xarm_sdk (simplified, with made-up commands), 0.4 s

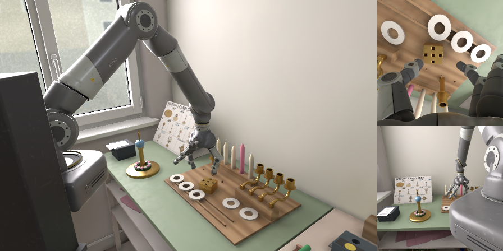R 472 -348 875, -1 1 -100, 36 93 0, 78, tips 0 -51 175, 30 123 159, 0 50 178, -30 124 157. Base. Camera -496 -482 1405, 93 18 -33, 18 -98 -5
arm.set_servo_cartesian([472.3, -348.1, 875.1, 179.8, -0.5, 158.8])
arm.set_gripper_position(433)
arm.move_thumb(0.0, -51.4, 175.5)
arm.move_index(30.3, 122.7, 158.9)
arm.move_middle(0.0, 49.5, 178.0)
arm.move_ring(-30.3, 124.4, 157.1)
base.move(0.0, 0.0, 0.0)

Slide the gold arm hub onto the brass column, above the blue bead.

arm.set_servo_cartesian([464.4, -367.7, 849.8, 180.0, 0.0, 158.2])
arm.set_gripper_position(438)
arm.move_thumb(0.0, -51.8, 175.5)
arm.move_index(30.3, 124.9, 157.0)
arm.move_middle(0.0, 49.9, 178.0)
arm.move_ring(-30.3, 125.1, 157.2)
base.move(0.1, 0.0, 0.0)
